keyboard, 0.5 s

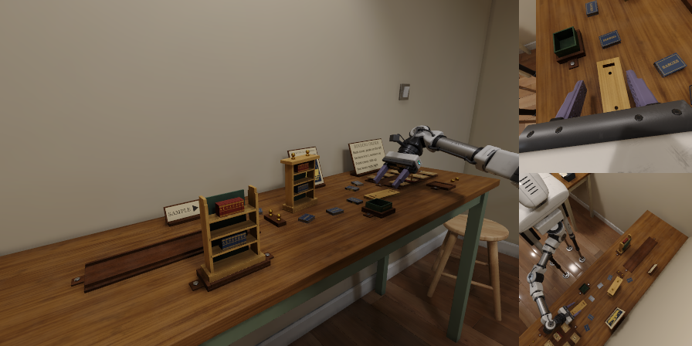R 430 268 852, -69 63 -36, -46 0 89, 64. Base. Camera 1142, -1 25 97, 100 4 0

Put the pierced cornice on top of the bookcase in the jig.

> a5 f24 w4 q1
